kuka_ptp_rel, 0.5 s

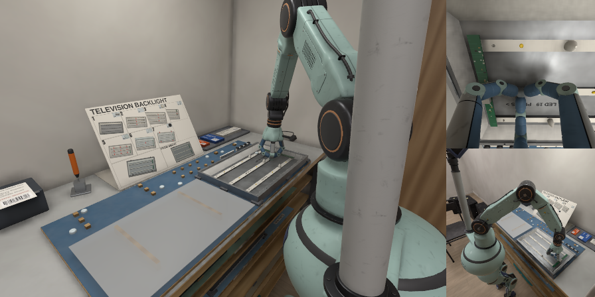R joints 46 42 101 9 32 -113, 334 -373 17, 0 -1 -100, 51 86 0, 11, tips 0 -13 131, 12 7 131, -12 7 131. Torso joints 287. Base. Camera -83 498 440, 58 -73 -37, -78 -62 1

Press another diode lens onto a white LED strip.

PTP_REL {A1 0.06, A2 -0.61, A3 0.18, A4 -0.13, A5 0.42, A6 0.08}
GRIP(0.0)
SET_thumb({thumb_x 0.0, thumb_y -4.2, thumb_z 2.5})
SET_index({index_x 5.4, index_y 2.9, index_z 4.4})
SET_middle({middle_x -4.6, middle_y 3.2, middle_z 3.7})
